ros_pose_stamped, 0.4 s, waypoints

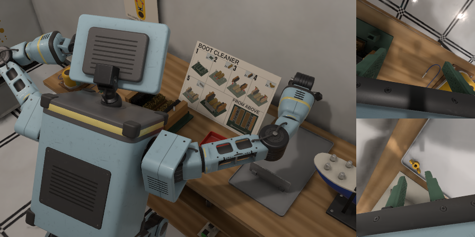R 624 -524 852, 15 11 -98, -81 -56 -18, 36. L 359 281 947, -1 0 -100, 0 100 0, 110. Base. Camera -525 -587 1955, 62 31 -72, 43 -90 -3
right_pose: {position: {x: 0.6243, y: -0.5245, z: 0.8517}, orientation: {x: -0.882, y: 0.462, z: -0.042, w: 0.082}}
right_gripper: {position: 0.0361}
left_pose: {position: {x: 0.3585, y: 0.2807, z: 0.9467}, orientation: {x: 0.000, y: -1.000, z: -0.001, w: 0.004}}
left_gripper: {position: 0.1100}
base: {forward: 0.0000, left: 0.0000, turn_left: 0.000}

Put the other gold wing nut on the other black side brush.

right_pose: {position: {x: 0.6330, y: -0.5167, z: 0.7843}, orientation: {x: -0.882, y: 0.462, z: -0.043, w: 0.082}}
right_gripper: {position: 0.0276}
left_pose: {position: {x: 0.3584, y: 0.2809, z: 0.9466}, orientation: {x: 0.000, y: -1.000, z: -0.001, w: 0.004}}
